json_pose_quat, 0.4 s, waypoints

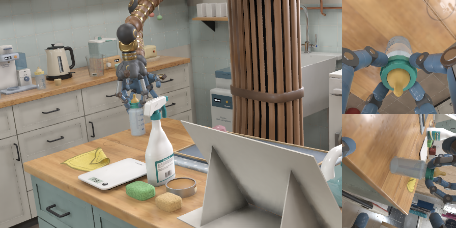R 478 -149 108, 41 81 -42, 77 -5 64, 169, tips 0 -94 179, 95 0 179, 0 94 179, -94 0 179. L 601 -6 138, 0 0 -100, 99 14 0, 53, tips 0 35 178, 36 0 178, -1 -37 178, -36 0 178. Camera 1559 1820 632, -51 -82 -26, -83 54 -9
{"right": {"position": [0.478, -0.149, 0.108], "rotation": [0.085, -0.496, -0.683, -0.530], "gripper": 0.169, "thumb": [0.000, -0.094, 0.179], "index": [0.095, 0.000, 0.179], "middle": [0.000, 0.094, 0.179], "ring": [-0.094, 0.000, 0.179]}, "left": {"position": [0.601, -0.006, 0.138], "rotation": [0.001, -0.657, -0.754, 0.001], "gripper": 0.053, "thumb": [0.000, 0.035, 0.178], "index": [0.036, 0.000, 0.178], "middle": [-0.001, -0.037, 0.178], "ring": [-0.036, 0.000, 0.178]}}

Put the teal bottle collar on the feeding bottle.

{"right": {"gripper": 0.141, "thumb": [0.000, -0.081, 0.179], "index": [0.079, 0.000, 0.179], "middle": [0.000, 0.078, 0.179], "ring": [-0.078, 0.000, 0.179]}, "left": {"position": [0.601, -0.005, 0.131], "rotation": [-0.001, -0.826, -0.563, 0.002], "gripper": 0.037, "thumb": [0.000, 0.012, 0.167], "index": [0.001, -0.001, 0.159], "middle": [0.002, -0.001, 0.159], "ring": [-0.001, -0.001, 0.159]}}
